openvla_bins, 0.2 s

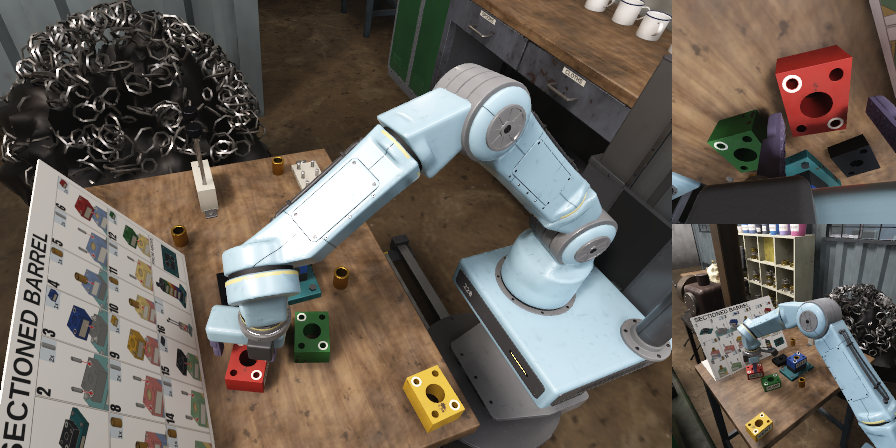R -102 193 656, -7 69 72, -99 -11 0, 68. Base. Camera 667, 7 -69 -72

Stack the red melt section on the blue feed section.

126 139 138 128 129 128 239 128 128 128
